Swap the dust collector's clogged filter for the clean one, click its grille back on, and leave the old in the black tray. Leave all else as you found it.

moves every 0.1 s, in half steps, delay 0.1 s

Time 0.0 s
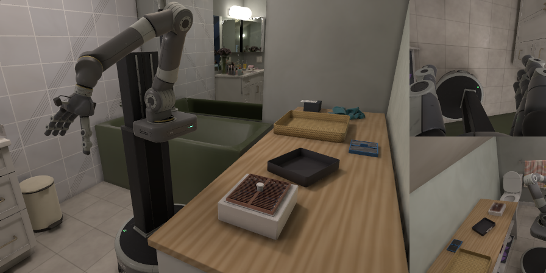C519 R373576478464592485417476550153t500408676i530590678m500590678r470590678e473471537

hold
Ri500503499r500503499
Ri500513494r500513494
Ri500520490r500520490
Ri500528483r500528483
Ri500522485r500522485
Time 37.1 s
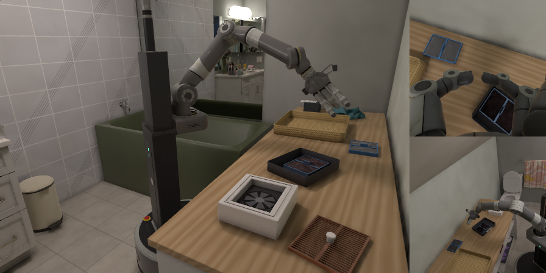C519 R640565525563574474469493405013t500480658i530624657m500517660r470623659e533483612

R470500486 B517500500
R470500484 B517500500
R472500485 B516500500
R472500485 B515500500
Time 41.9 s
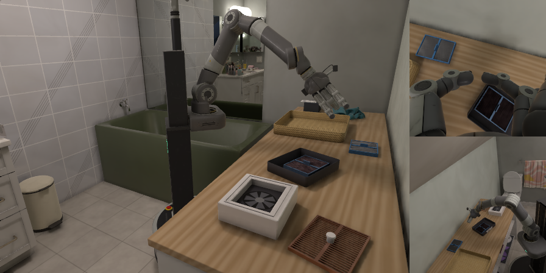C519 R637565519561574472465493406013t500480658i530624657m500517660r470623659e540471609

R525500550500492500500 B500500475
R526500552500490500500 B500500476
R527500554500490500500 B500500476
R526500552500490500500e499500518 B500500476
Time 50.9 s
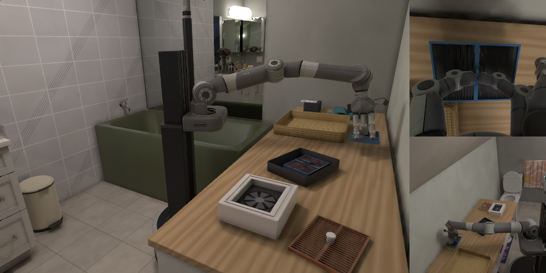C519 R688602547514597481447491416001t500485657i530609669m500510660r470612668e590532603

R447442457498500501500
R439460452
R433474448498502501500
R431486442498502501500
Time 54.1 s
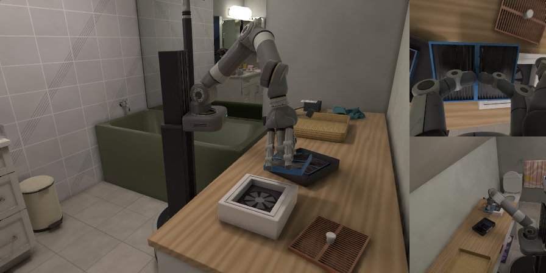C519 R565589448516595474446487417001t500486657i530610668m500509660r470611668e555490560

R429502443
R431504442
R431512444497500499500
R438524450
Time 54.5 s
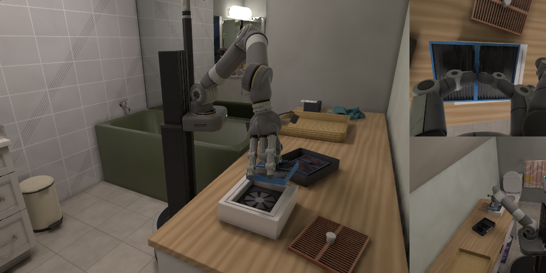C519 R547591434517595473445486417001t500486657i530610668m500509660r470611668e547495545

R449532461
R469534476
R487530490
R497516497
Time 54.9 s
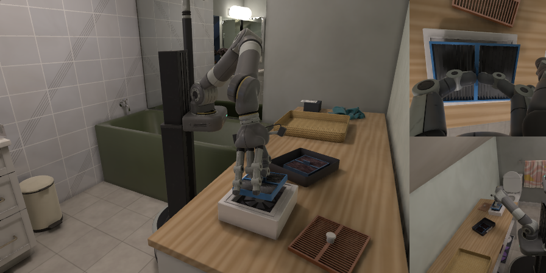C519 R540598428517595473445486417001t500486657i530610668m500509660r470611668e544499539

hold
R501500502
hold
hold
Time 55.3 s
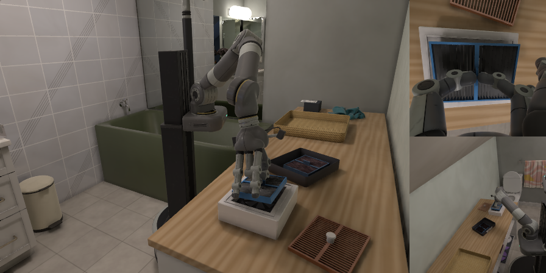C519 R539599428517595473445486418001t500486657i530610668m500509660r470611668e544499538

R500504500
R501508502498502501500
R501510502
R501510502
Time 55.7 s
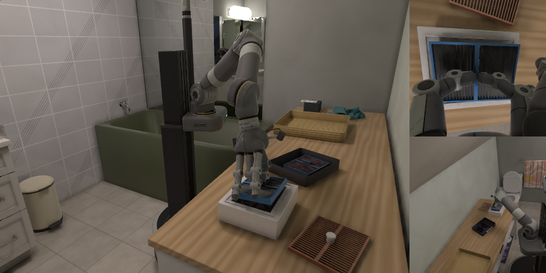C519 R540601428516595472444485418001t500486657i530610668m500509660r470611668e545500538

R499510503
R499510503
R500506504
R499504507
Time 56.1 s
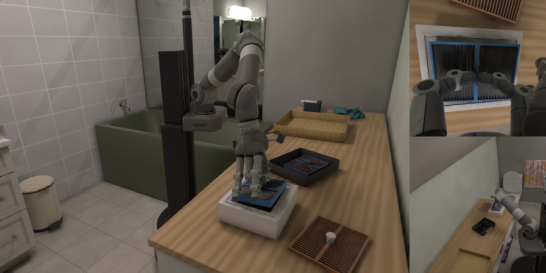C519 R540603428516595472444485418001t500486657i530610668m500509660r470611668e545500538

R499502507
R499504507
R499508503503500501500
R498510501505500502500r500506496
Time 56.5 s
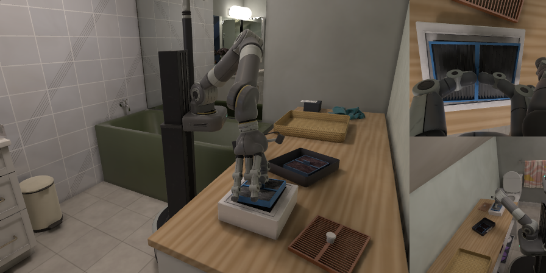C519 R539604429516595472445485418001t500486657i530610668m500510661r470611668e545500538

R500512500505500502500
R501510502505500502500
R501510502504500500500
R500512500504500500500
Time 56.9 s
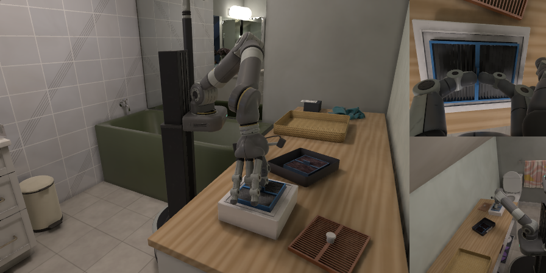C519 R539606429515596476445488418001t500487657i530610668m500511661r470616664e545502536

R502512499503500503500m500495497r500499500
R502510499503500503500i500499501r500499501
R502508499503500501500m500496498r500498502
R501510497503500501500i500500501r500497502
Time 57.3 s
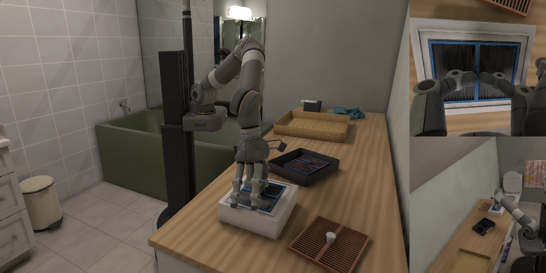C519 R539608429514597479445489417000t500487657i530609668m500510661r470616665e546505534

R501510497503500503500i500501500r500500499
R499508498503500503500m500497498r500502499
R500504500t500501500i500499500m500499500r500499501
Rt500499500m500501500r500499501
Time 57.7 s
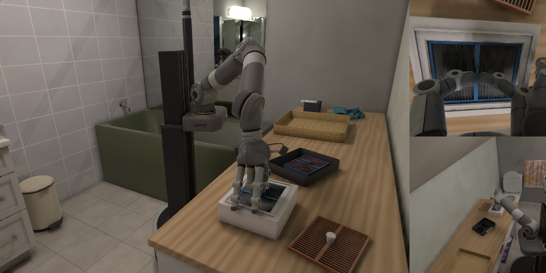C519 R539610428512597481445490417000t500486657i530610668m500510660r470616664e546507533

Rt500498500m500503500r500499501
Rt500496500m500504500
Rt500495500m500505500
Rt500494501i500508495m500506500r500504497
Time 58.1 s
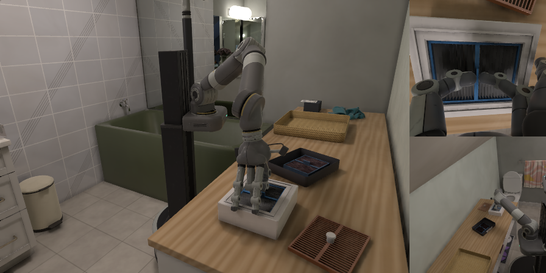C519 R539610428512597481445490417006t500484656i530609668m500514660r470615665e546507533

Rt500493502i500511492r500507494
R500502500i500511491m500502500
Rt500494503i500508493r500505496
Rr500505496
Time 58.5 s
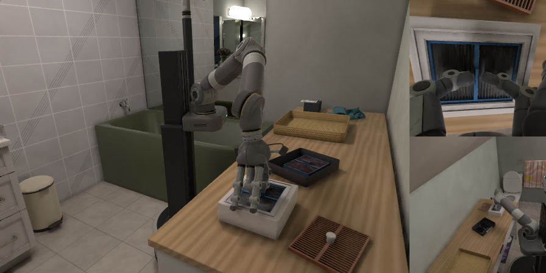C519 R539610428512597481445490417014t500480656i530620661m500518660r470619662e546507533

R502500499i500503497r500505496
R502498499t500496503i500502499
hold
R501500502
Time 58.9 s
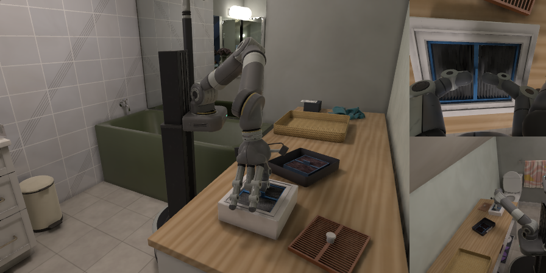C519 R539609428512597481445490417017t500477658i530625656m500518660r470624658e546507533

Rt500498502
Rt500499502
R500498500
R500486500t500500501
R504470498499500498500t500494501m500505500e501492508
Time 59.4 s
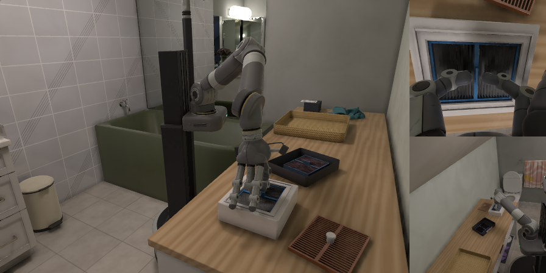C519 R539609428512597481445491417018t500477659i530625657m500518660r470624657e546506533

R514458488494502492500t500492499m500510500
R527462471489504485500t500494499
R545478453489504483500t500497498
R563494437489504485500
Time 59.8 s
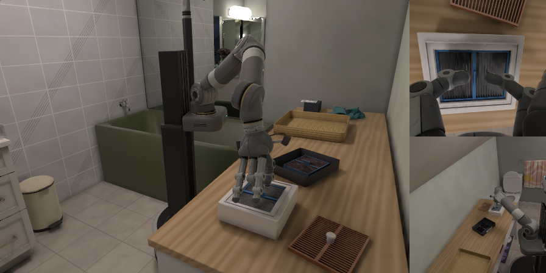C519 R544601424519595475443490419032t500471659i530625657m500526660r470624657e544505533

R571506432489504485500
R569510432487504484500
R569510432486504482500
R569510430486504482500
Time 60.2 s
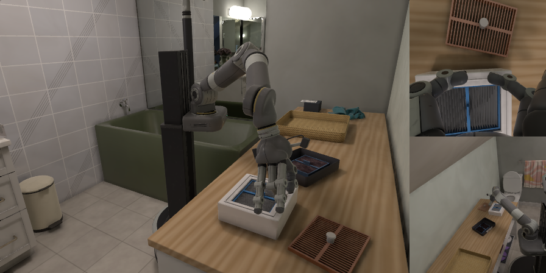C519 R557602410527591469440491421034t500470658i530625657m500527660r470624657e544513527

R570512430486504482500
R568516433487504484500
R559524443487504484500
R544532456488504486500
